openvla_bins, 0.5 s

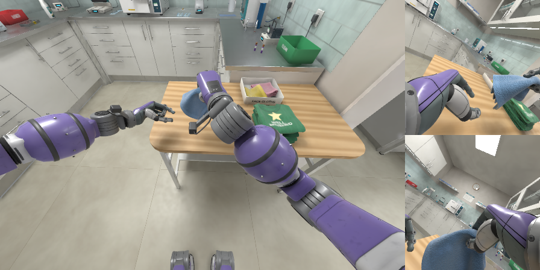R -6 -151 459, -18 -14 97, -18 -97 -18, 2, tips 15 34 124, 16 58 124, 6 45 63, -10 43 56. L -130 -79 552, 93 26 28, -3 79 -62, 16, tips 15 -25 124, 15 -69 126, 6 -44 74, -10 -40 66. Base. Head 0 52. Camera 1310, 0 -62 -78

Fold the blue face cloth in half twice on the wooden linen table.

128 128 128 128 128 128 0 128 128 128 128 128 128 128 128 128 128 128 128 130 130 129 128 133 122 40 128 127 128 128 129 128 128 128 128 128 128 128 128 128 128 128 128
